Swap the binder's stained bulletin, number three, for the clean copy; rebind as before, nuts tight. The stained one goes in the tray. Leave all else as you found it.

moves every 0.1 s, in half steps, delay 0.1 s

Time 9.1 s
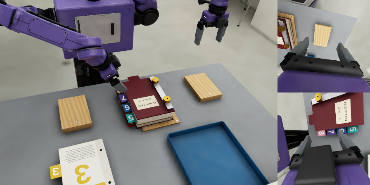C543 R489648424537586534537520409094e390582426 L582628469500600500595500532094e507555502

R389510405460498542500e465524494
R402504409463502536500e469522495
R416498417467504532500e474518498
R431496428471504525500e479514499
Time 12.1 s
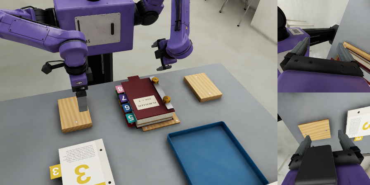C543 R459650398500600500532500405094e380589425 L530651470477570568513571431094e542559499

L474522481457662603500
L478516468454656597500
L482510455451650591500
L486502445449644582500
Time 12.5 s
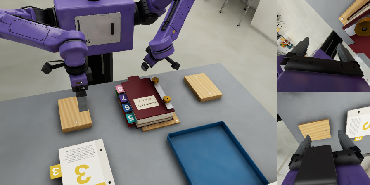C543 R459650398500600500532500405094e380589425 L525655467496577563422537450094e558569497

L492492437448634572500
L497484434447624560500
L504476432449614548500e566568527
L510472435448602536500
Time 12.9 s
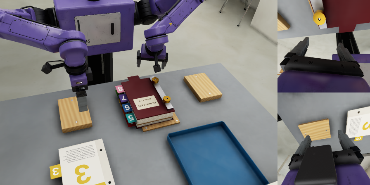C543 R459650398500600500532500405094e380589425 L524654458502591540401496513094e571579499

L514468439451590528500
L517466445457576519500
L519468452461564512500e533542526
L519470460468550508500e526536522
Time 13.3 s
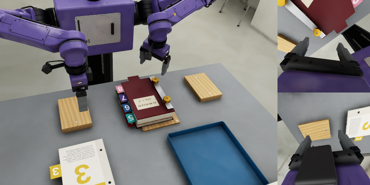C543 R459650399500600500532500405094e380589425 L526649449501599515420491560094e579588504

L518476470475538503500e522532518
L514482480482526502500
L508488489489516500500
L504494493
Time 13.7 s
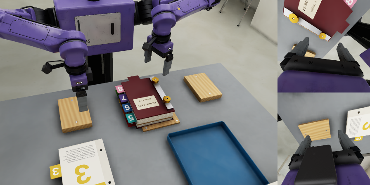C543 R459650399500600500532500405094e380589425 L528645444500600502434499576094e582593507

hold
hold
hold
hold
L499514501500516500477
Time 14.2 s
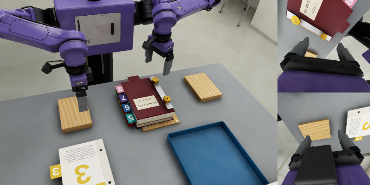C543 R459650398500600500532500405094e380589425 L529645443500600500436500577094e583594507

L499528501500532500460
L499546501500546500460
L501554501500550500482
L501550501500540500500
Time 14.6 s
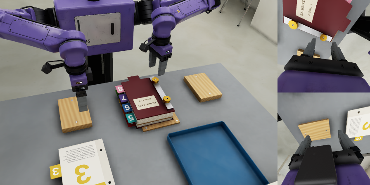C543 R459650399500600500532500405094e380589425 L528649443500600500449500586043e584596506

L501540501
L499526501
hold
hold
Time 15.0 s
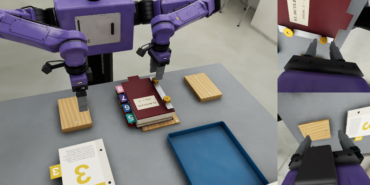C543 R459650399500600500532500405094e380589425 L529655443500600500462500592043e585600506

hold
hold
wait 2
L500512500500498500500
L501524499500496500500
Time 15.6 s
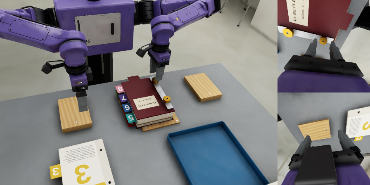C543 R459650399500600500532500405094e380589425 L529655443500600500462500592043e585600506

L501536499
L501538499500496500500
L500532500
L500526500
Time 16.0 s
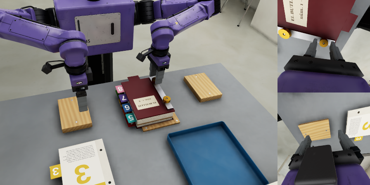C543 R459650398500600500532500405094e380589425 L529661443500600500460500592043e585602505

hold
L500510500
hold
hold
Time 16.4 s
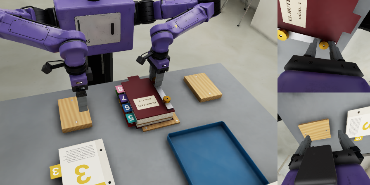C543 R459650399500600500532500405094e380589425 L529663443500600500460500591043e585603505

hold
L500500500499500501460
L500500500499500501460
L500500500500500500471
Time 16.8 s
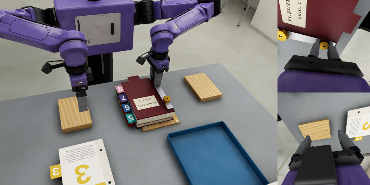C543 R459650399500600500532500405094e380589425 L529663443500600500460500591029e586603505

hold
L500500500500492500500
L500500500500454500500
L500498500500408500500e496484504
L500498500500372500500
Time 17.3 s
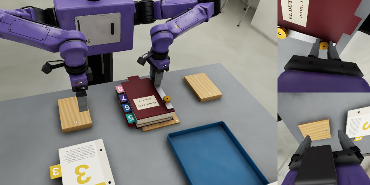C543 R459650399500600500532500405094e380589425 L529663443500600500450500586029e586603505

L500500500500354500500
L500498500501348499500
L501498501501346499500e487464504
L501498501501346499500
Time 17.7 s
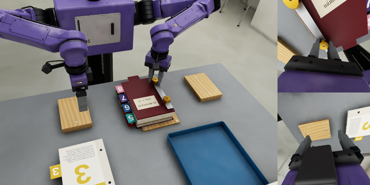C543 R459650399500600500532500405094e380589425 L529663443499600500404500529029e584598506

L501498501501344499500
L501498501501344499500
L501498501501344499500e477454503
L501498501501344499500
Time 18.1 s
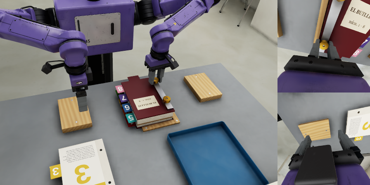C543 R459650398500600500532500405094e380589425 L529663443499600500414499449029e582592507

L501498501501344499500
L501498501501344499500e468448502
L501498501501344499500
L501498501501344499500
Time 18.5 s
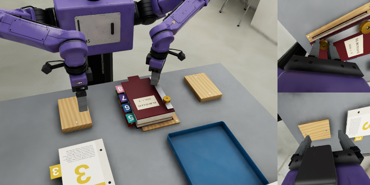C543 R459650398500600500532500405094e380589425 L529663443499600499480499402029e578585508

L501500501503344500500e451440502
L501498501503344500500
L501498501503344500500e441440501
L501498501503344500500
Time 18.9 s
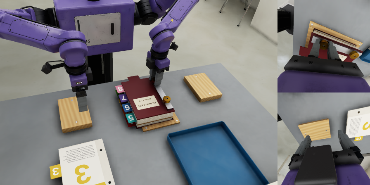C543 R459650398500600500532500405094e380589425 L529663443500600499558499419029e571576508

L501498501503344500500
L501498501503344500500e421440499
L501498501501344499500
L501498501501346499500e412448496
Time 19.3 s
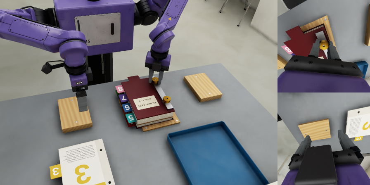C543 R459650398500600500532500405094e380589425 L529663443500600500599500488029e560566509

L501498501501346499500
L501498501501346499500
L501498501501344499500e401464493
L501498501501344499500
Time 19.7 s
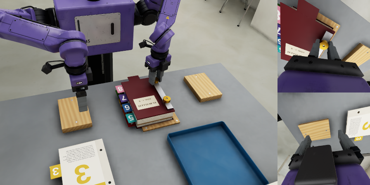C543 R459650398500600500532500405094e380589425 L529663443499600500576501565029e546558508

L501498501501352499500
L503498500500390497500
hold
hold
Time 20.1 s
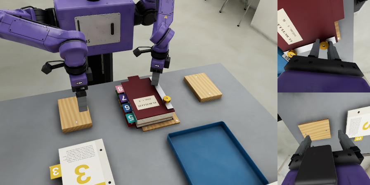C543 R459650398500600500532500405094e380589425 L529663443499600500514501599029e532554507

hold
hold
hold
L500498500500548500511
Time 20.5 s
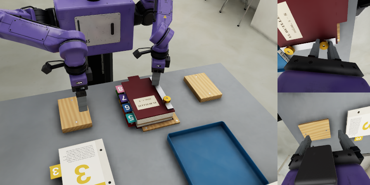C543 R459650398500600500532500405094e380589425 L529663443500600499506501600029e529554507

L500498500500594500500e564512506
L499500501500632500500
L500502500500648500500e601528508
L500502500500652500500
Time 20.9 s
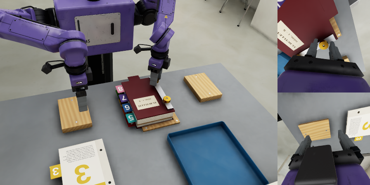C543 R459650399500600500532500405094e380589425 L529663443500600499550501587040e536555508

L500500500500654500500
L500500500500654500500e598548505
L500500500500654500500
L500500500500654500500
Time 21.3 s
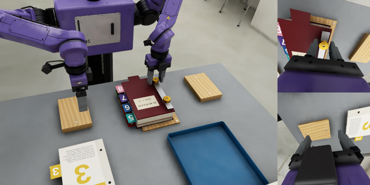C543 R459650399500600500532500405094e380589425 L529663443500600500597500522040e551560509

L501500499500654500500e586562500
L500500500500654500500
L500500500499654501500
L501500499499654501500
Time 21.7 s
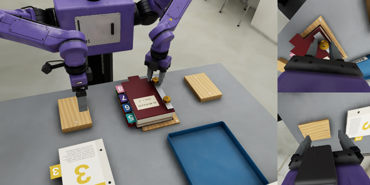C543 R459650398500600500532500405094e380589425 L529663443500600500582500443040e565570508

L500500500499656501500e558564497
L500500500500656500500
L500500500500656500500
L501500501500654500500e540558496
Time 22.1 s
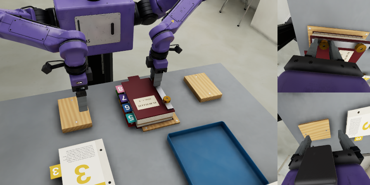C543 R459650399500600500532500405094e380589425 L529663443500600500514500401040e574579508

L501500499499654501500
L500500500499654501500
L500500500499654501500
L500500500500654500500e525546497
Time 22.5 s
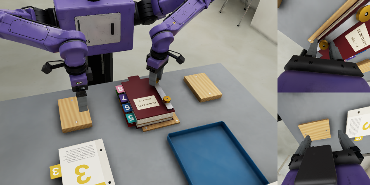C543 R459650399500600500532500405094e380589425 L529663443500600500437500423040e579588507

L500500500500656500500
L500500500500656500500
L500500500499656501500
L500500500499654501500e517544497
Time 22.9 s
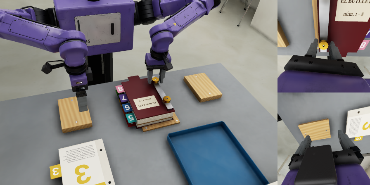C543 R459650398500600500532500405094e380589425 L529663443500600500400500495040e583594506

L500500500499654501500
L501500501500656500500
L501500501500648500500
L500500500500610500500
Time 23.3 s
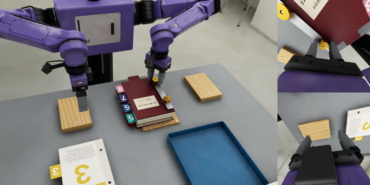C543 R459650399500600500532500405094e380589425 L529663443500600500428500570040e585601505

L500500500500556500460
L500500500500482500500e500500500
L500498500500420500500
L500498500500376500500
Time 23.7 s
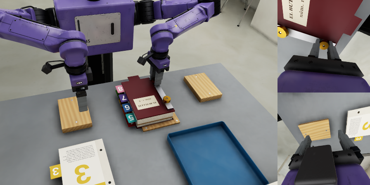C543 R459650398500600500532500405094e380589425 L529663443500600500449500586028e586603505

L500498500500356500500
L500498500500348500500e489466506
L500498500500346500500
L500498500500344500500
